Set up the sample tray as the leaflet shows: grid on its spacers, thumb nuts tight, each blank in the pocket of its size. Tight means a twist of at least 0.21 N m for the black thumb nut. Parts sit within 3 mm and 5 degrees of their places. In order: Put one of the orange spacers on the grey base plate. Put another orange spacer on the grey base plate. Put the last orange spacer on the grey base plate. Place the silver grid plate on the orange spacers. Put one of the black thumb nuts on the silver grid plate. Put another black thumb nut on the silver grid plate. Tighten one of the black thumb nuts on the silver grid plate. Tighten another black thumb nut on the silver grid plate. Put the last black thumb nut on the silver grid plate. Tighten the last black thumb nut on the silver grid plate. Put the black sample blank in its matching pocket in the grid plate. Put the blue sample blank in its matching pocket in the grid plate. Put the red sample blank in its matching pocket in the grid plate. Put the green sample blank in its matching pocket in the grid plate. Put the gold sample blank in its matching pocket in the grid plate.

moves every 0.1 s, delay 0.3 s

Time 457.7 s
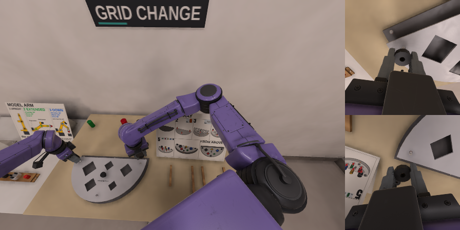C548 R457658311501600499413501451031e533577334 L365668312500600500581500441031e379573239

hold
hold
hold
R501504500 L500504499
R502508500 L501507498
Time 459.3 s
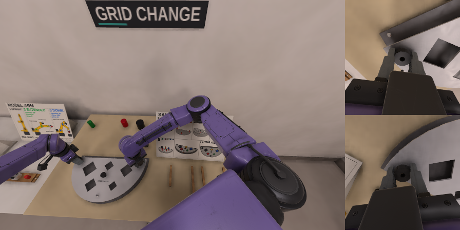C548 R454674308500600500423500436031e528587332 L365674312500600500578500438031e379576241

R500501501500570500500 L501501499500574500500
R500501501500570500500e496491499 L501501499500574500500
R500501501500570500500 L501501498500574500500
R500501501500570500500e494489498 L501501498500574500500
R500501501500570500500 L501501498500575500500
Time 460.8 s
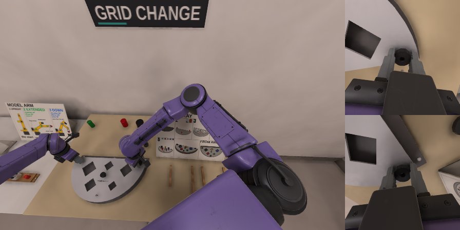C548 R454673308500600500561500579031e520570328 L365673312501600500420500560031e379577240

R500501501500571500500 L498501498500574501500
R500501501500571500500e488483489 L498501498500575500500
R500501501500570500500 L498501499500575500500
R500501500500566500500e478474477 L498501499500571500500
R500501501500548500500 L498501499500551500500
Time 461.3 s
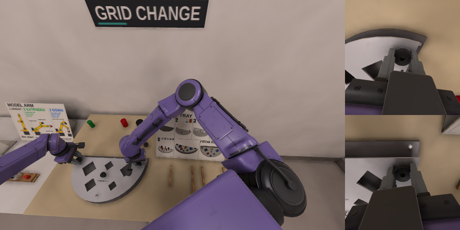C548 R454674308500600500600500494031e515563325 L365673312500600500511500599030e379577240

R499501501500527500500 L498501499500529500500
hold
hold
hold
hold
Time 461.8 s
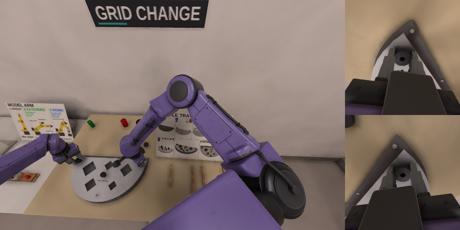C548 R454674308500600500572500430031e509556319 L365673312500600500577500564030e379577240

R500501501500478500514 L498501500500478500515
R500501501500456500512 L498501500500457500512
R500501500500438500500e514515515 L499500501500438500500
R500500500500432500500 L501499501500433500500
R500500499500430500500e516520516 L501499500500431500500
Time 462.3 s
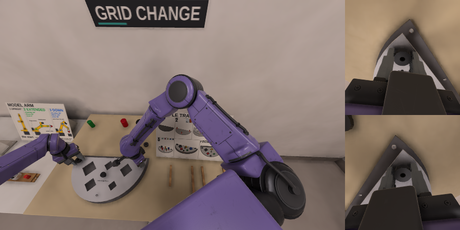C548 R454674308500600500577500437045e510557320 L365674312500600500571500571045e379577240

R500499500500430500500 L501499500500431500500
R500499500500430501500e515518513 L500500500500430500500
R500500501500430501500e513518511 L500500500500431500500
R500500500500430500500e513518510 L500500500500431500500
R500500500500430500500 L501499500500431500500
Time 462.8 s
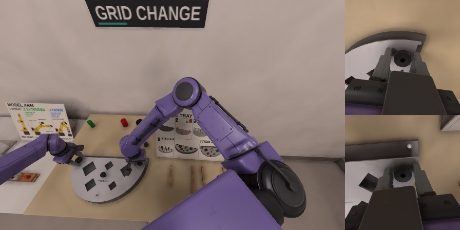C548 R454674308500600499599500517043e515563325 L365674312500600500495500600042e379577240

R500500500501430500500e512518508 L501499500500431500500
R500500499500430500500 L500499500500430500500
R500500500500430500500e510517506 L500500500500430500500
R500500500500430500500 L500500500500430500500e501498503
R501500500500430501500e509517505 L500500500500431500500
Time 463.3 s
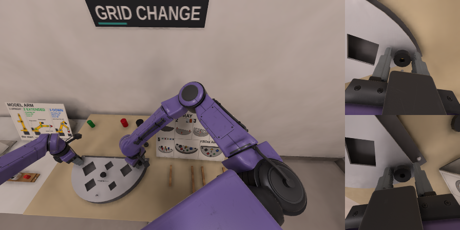C548 R454673308500600499541500591043e520570328 L365673312500600500415500552042e379577240

R501500500500430501500 L500499500500431500500
R500500500500430501500e507515503 L500499499500431500500
R500500500501430500500e508513503 L501499499500431500500
R500499500501430500500 L500500500500431500500
R500499499501430500500e507514502 L500500500499431500500
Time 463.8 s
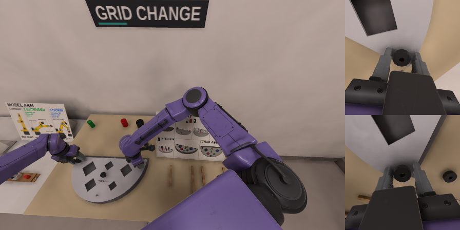C548 R454674308500600499439501579043e524578331 L365673312500600500413500450042e379576240

R500499500500430500500 L500500500499431500500
R500500499500430500500e506515501 L501500500500431500500
R500500500500430500500 L501500500500431500500
R500500500500430501500e506512501 L500500500500431500500
R500500500500430501500e507512501 L500499500500430500500
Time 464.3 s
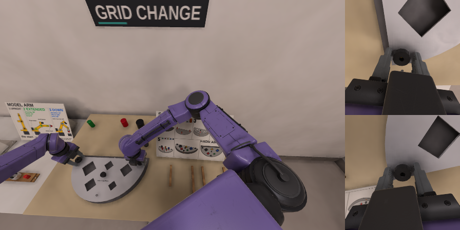C548 R454673308500600500400500493043e527583332 L365673312500600500492500400042e379576241

R500500500500430500500 L500499500500430500500
R501500500500429500500e505512500 L501499500500430500500
R500500500500430500500 L500499500500431500500
R500500500500430500500e506512500 L500500499500431500500
R500499500500434501500 L500500500500435500500
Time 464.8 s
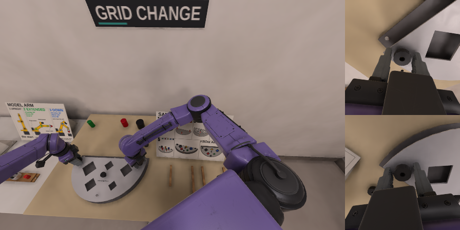C548 R454673308500600500450500413043e528588332 L365673312500600500578500437042e379576241

R501500500500451500500 L500500500500452500500
hold
R500500500500490500500
hold
hold
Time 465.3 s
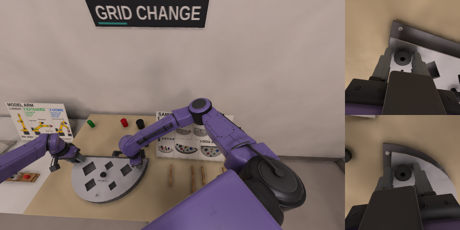C548 R454673308500600500535500406043e530591332 L365673312500600500598500518042e379576241

hold
R500500500500522500460e500500500 L500500500500521500460
R500500500500544500460 L500500500500543500460
R500500500500562500460e497494500 L499500499500561500470
R500500500500568500500 L500500500500568500500
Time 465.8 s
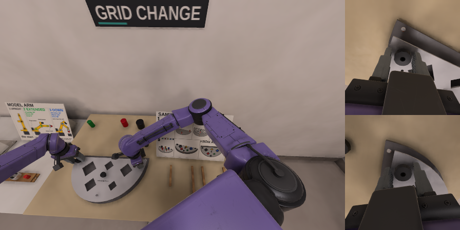C548 R454673308500600500539500408043e530591332 L365673312500600500597500522040e379576241

R500500500500570500466e496491500 L500500500500569500500
R500500500500570500500 L500500500500569500500
R500500500500570500500e496490500 L500500499500569500500
R500500500500570500500 L500500499500569500500
R500500500500570500500e494491499 L500500499500570500500
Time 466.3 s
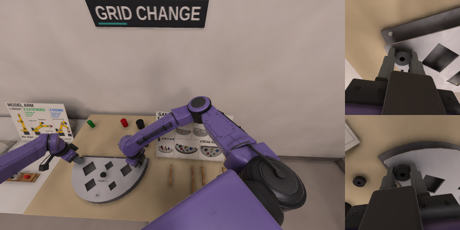C548 R454673308500600500448500414030e529587332 L365673312500600500576500435030e379576241

R500500500500571500500 L500500499500570500500
R500500500499571500500e495490499 L500500499500570500500
R500500500499571500500 L500500499500569500500
R500500500499570500500e496489499 L500500499500569500500
R500500500500570500500 L500500499500569500500
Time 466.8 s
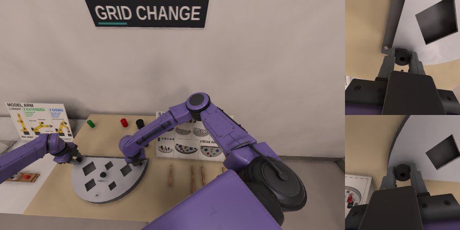C548 R454673308500600500401500486030e527584332 L365673312500600500499500400030e379576240

R500500500500570500500e494488498 L500500499500569500500
R500500500500570500500 L500500499500569500500
R500500500500570500500e494486497 L500500498500570500500
R500500500500570500500 L500500498500570500500
R500500500500570500500e493486496 L500500498500570500500
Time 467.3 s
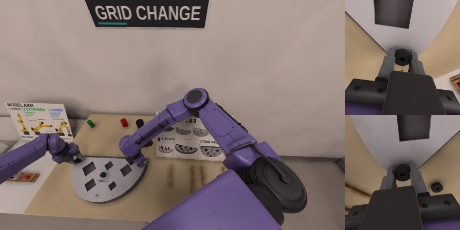C548 R454673308500600500441500581030e524577331 L365673312500600500412500452030e379577240

R500500501500570500500 L500500498500569500500
R500500501500571500500e492486495 L500500498500569500500
R500500501500571500500 L500500498500569500500
R500500501500571500500e491484493 L499500498500569500500
R500500501500570500500 L499500498500570500500
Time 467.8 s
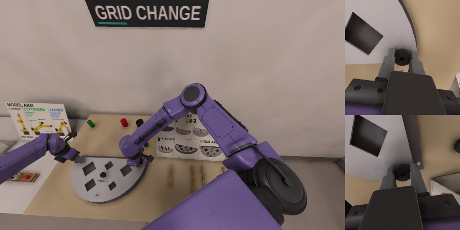C548 R454673308500600500534500594030e520571329 L365673312500600500411500546030e379577240

R500500501500570500500e488483490 L499500498500570500500
R500500501500570500500 L499500499500570500500
R500500501500570500500e488481488 L499500499500569500500
R500500501500570500500 L499500499500569500500
R500500501500571500500e487483486 L499500499500569500500
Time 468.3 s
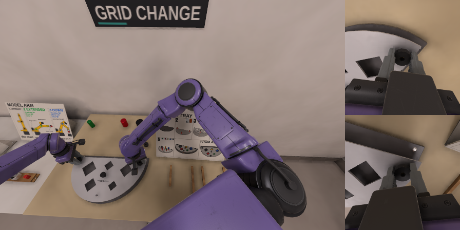C548 R454673308500600500597500524030e515564325 L365673312500600500488500599030e379577240

R500500501500567500500e482478479 L499500499500566500500
R500500501500549500500 L499500499500548500500
hold
R500500501501510500500
hold
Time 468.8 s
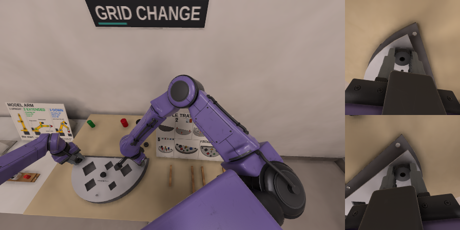C548 R454673308500600499577499436030e509556318 L365673312500600500572500570030e379577240

hold
L499500499500500500500
hold
R500500501500488500514 L499500499500488500515
R500500501500467500512 L499500499500467500512
R500500501500446500500 L499500500500447500500
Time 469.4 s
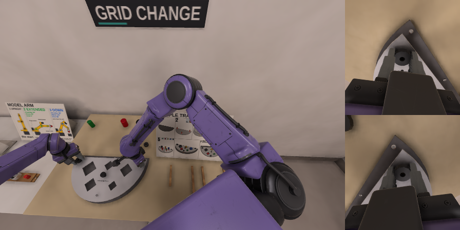C548 R454673308500600500570499429030e508555317 L365673312500600500577500563030e379577240

R500500501500434500500e515517517 L500500501500436500500
R500500501500430500500 L500500501500432500500
R500500501500429500500e517521518 L501500500500431500500
R500500500500429500500 L501499500500431500500
R500500499500430500500e515520514 L500499500500431500500
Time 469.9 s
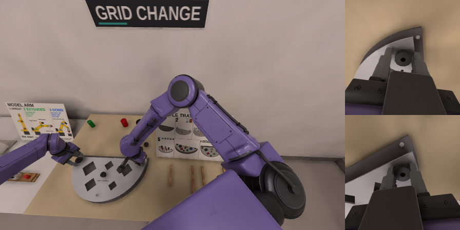C548 R454673308500600500599500487042e512559322 L365673312500600499524501597042e379577240

R500500499500430501500 L500500500500431500500
R500500500500430501500e514519511 L500500500500431500500
R500500500500430501500e511520509 L501500500500431500500
R501501500501430500500 L501500500500430501500
R501501499501430500500e510519507 L500500500500430501500
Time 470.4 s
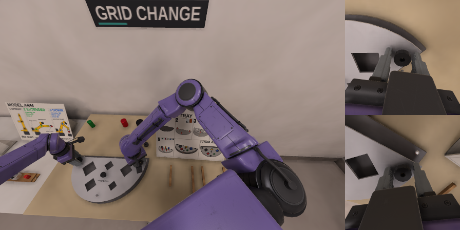C548 R454673308500600499566501575042e518567327 L365673312500600499433501574042e379577240

R500500500501430500500 L500500500500430501500
R500500499500430500500e511517506 L500500500500431500500
R500500500500430500500 L500500500500431500500e501498501
R500500500500430500500 L500500500500431500500
R500500500500430500500e507516503 L500499500500431500500
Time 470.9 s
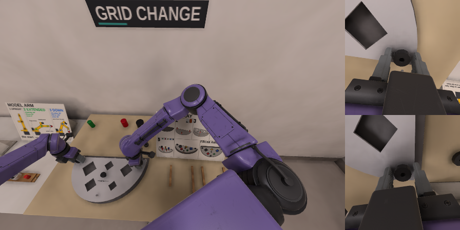C548 R454674308500600500474500596042e522574330 L365674312500600499401500486042e379577240

R500500500500430500500 L500499500500431500500
R500500500500430501500e508515503 L500500499500431500500
R500500500500430501500e507515502 L500500500500431500500
R500500500500430501500 L500500499500431500500
R501500500500430500500e505512501 L500500500500430500500
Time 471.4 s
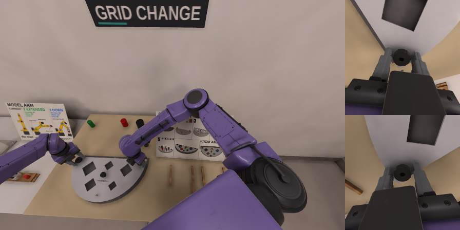C548 R454673308500600499405501532042e525580331 L365673312501600500455500411042e379576240

R500500500501430500500e506513501 L501500500500430500500
R500500500501430501500 L500500500499430500500
R500500500500430501500e507513501 L500499500499431500500
R500500500500430500500 L500500500499431500500
R501500500500430500500e505512500 L501500500500431500500
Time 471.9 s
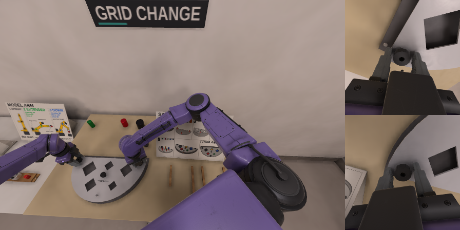C548 R454673308500600500421500439042e527585332 L365673312500600500549500413042e379576240

R500500499500430500500 L501500500500431500500
R500500499500430500500e506511500 L500500500500431500500
R500500499500441500500 L500500500500442500500
R500500500500462500500 L500500500500463500500
L501500500500483500500
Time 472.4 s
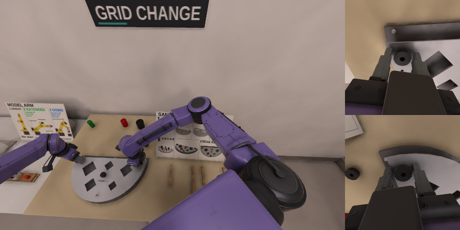C548 R454673308500600500497500400042e529589332 L365673312500600500598500481042e379576241

hold
hold
hold
R500500500500522500460e500500500 L500500500500522500460
R500500500500544500460 L500500500500543500460
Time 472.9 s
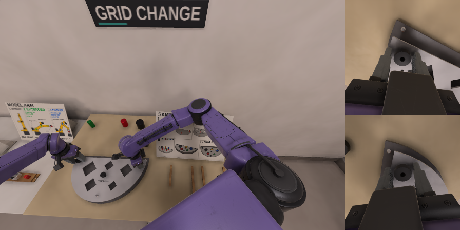C548 R454674308501600500540500408042e529591332 L365673312500600500597500523042e379576241

R500500500500562500460e499492501 L500500500500561500460
R500500500500568500500 L500500500500567500500
R500500500500570500500e498489501 L500500499500569500500
R500500500500570500500 L500500500500570500470
R500500500500570500500e496490500 L500500499500570500500
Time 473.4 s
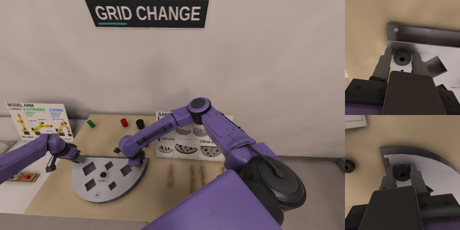C548 R454674308500600500485500401031e529589332 L365673312500600500595500469031e379577241

R500500500500570500500 L500500499500569500500
R500500500500571500500e495491499 L500500499500569500500
R500500500500571500500 L500500499500569500500
R500500500500571500500e495489499 L500500499500569500500
R500500500500570500500 L500500499500569500500
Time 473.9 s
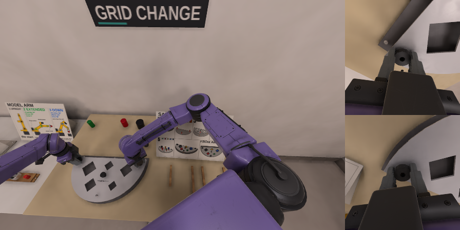C548 R454673308500600500414500449031e527585332 L365673312500600500537500407030e379577240

R500500500500570500500e493488498 L501500499500570500500
R500500500500570500500 L500500499500570500500
R500500500500570500500e495488498 L500500499500570500500
R500500500500570500500 L500500499500569500500
R500500500500570500500e494488497 L500500498500569500500
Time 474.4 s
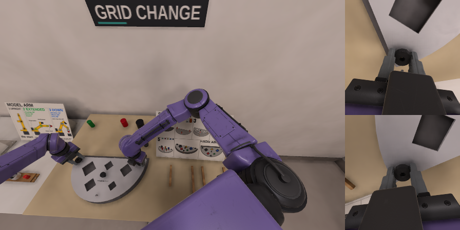C548 R454673308500600500415500552031e524578331 L365673312500600500436500423030e379576240

R500500500500570500500 L500500498500569500500
R500500500500570500500e491486495 L500500498500569500500
R500500501499570500500 L500500498500569500500
R500500501499571500500e491485494 L500500498500569500500
R500500501500571500500 L500500498500570500500
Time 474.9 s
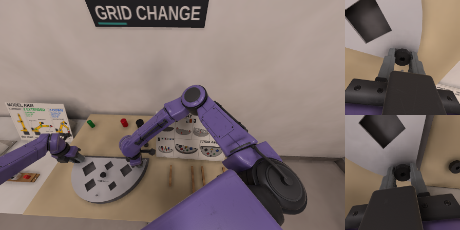C548 R454674308500600500495500600031e521573329 L365673312500600500400500509030e379577240

R500500501500571500500e490483492 L499500498499570500500
R500500501500570500500 L499500498499570500500
R500500501500570500500e490484491 L499500498500569500500
R500500501500570500500 L499500498500569500500
R500500501500570500500e487482487 L499500498500569500500
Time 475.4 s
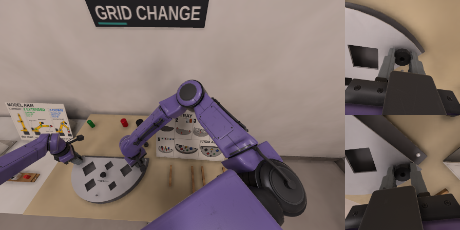C548 R454674308500600500581500559031e517566326 L365674312500600500451500587030e379577240

R500500501500570500500 L499500499500569500500
R500500502500570500500e485482484 L499500499500569500500
R500500502500567500500 L499500499500566500500
R500500502500549500500 L499500499500548500500
hold
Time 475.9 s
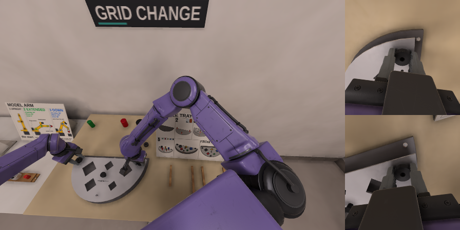C548 R454674308500600499594500466030e511558321 L365674312500600500544500590030e379577240

hold
hold
hold
hold
R500500501501478500514e507507508 L499500499500478500515
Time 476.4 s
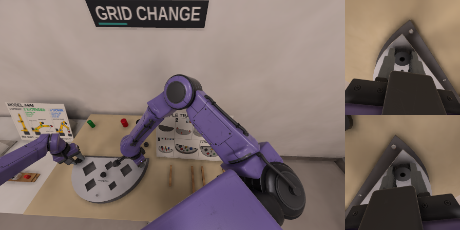C548 R454674308500600499571500429030e508555317 L365674312501600500577500563030e379578240

R500500501501456500512 L499500499500457500512
R500500501501437500500e516518518 L499500500500438500500
R501500500500431500500 L500500501500433500500
R501500500500430500500e516521517 L500499500500431500500
R500500500500430500500 L501500500500431500500
R500500500500430500500e513521513 L500500500500431500500
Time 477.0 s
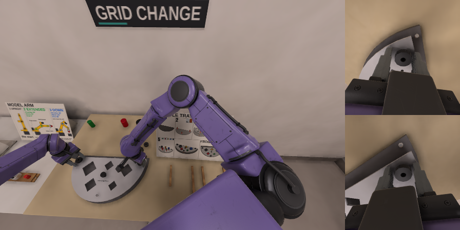C548 R454674308500600500595500468042e511558320 L365674312500600500542500591042e379577240

R500500500501430500500 L500500500500431500500
R500500500501430500500e512519510 L500500500500431500500
R500500500501430500500 L501500500500430500500
R500500499500430500500e513519509 L500500500500430500500
R500500500500430500500 L500499500500430500500
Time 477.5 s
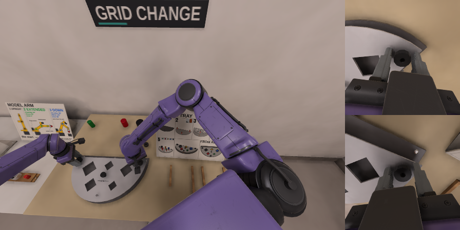C548 R454674308500600500579500561042e517566326 L365674312500600500449500586042e379577240

R500500500500430500500e511518507 L500499500500431500500e502496502
R501501500500430500500 L500500500500431500500
R501501500500430500500e509517505 L500500500500431500500
R500500500500430500500 L500500500500431500500
R500500500500430500500e507516503 L501500500500431500500
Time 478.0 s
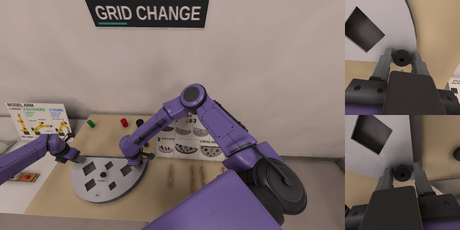C548 R454674308500600500483500599042e522574330 L365674312500600500400500496042e379577240

R500500500500430500500 L500500500500431500500
R500500500500430501500e508515503 L500500499500431500500
R500500500500430501500e507516502 L500500500500431500500
R500500500500430501500 L500499500500430500500
R501500499500430500500e505512501 L500499500500430500500
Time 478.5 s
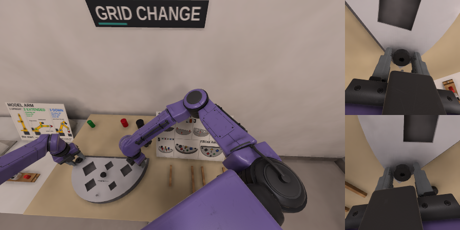C548 R454674308501600499409501541042e525580331 L365674312500600500446500416042e379577241

R500500500501430501500e505511501 L501500500499430500500
R500500499501430501500e506513501 L501500500500431500500
R500500500500430501500 L500500500500431500500
R501500500500430500500e504512500 L500500500500431500500
R500500500500430500500 L500500499500431500500
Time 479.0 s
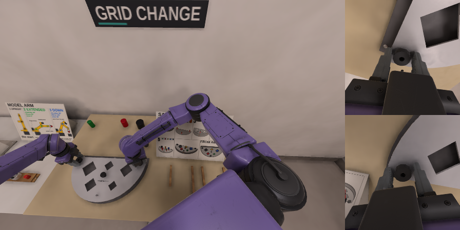C548 R454674308500600500411500455042e527584332 L365674312500600500531500405042e379576241

R500500500500430500500e505511500 L500500499500431500500
R500500500500430500500e506511500 L500500500500431500500
R500500500500433500500 L500500500500434500500
R500500500500451500500 L500500500500452500500
L500500500500473500500
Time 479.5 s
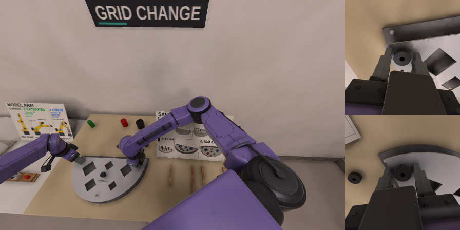C548 R454674308500600500497500400042e529589332 L365674312500600500598500481042e379576241

hold
hold
hold
hold
R500500500500522500460e500500500 L501499500500522500460
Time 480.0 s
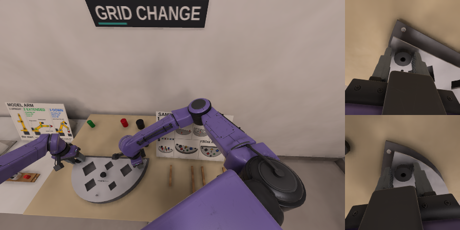C548 R454674308501600500539500408042e529591331 L365674312500600500597500523042e380576241

R500500500500544500460 L501500500500543500460
R500500500500562500468e497494500 L500500500500562500463
R500500500500568500500 L500500500500568500500
R500500500500570500500e496492500 L500500500500569500500
R500500500500570500500 L500499500500569500500
R500500500500570500500e496491500 L500499499500569500500
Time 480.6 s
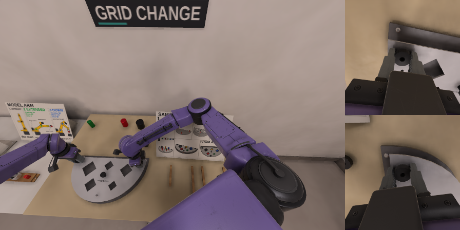C548 R454674308500600499495500400031e529589332 L365674312500600500598500478030e379576241

R500500500500570500500 L500499499500569500500
R500499500500570500500e494490499 L500499499500569500500
R500499500500571500500 L500499499500569500500
R500499500500571500500e495489499 L500499499500570500500
R500499500500571499500 L500499499500570500500
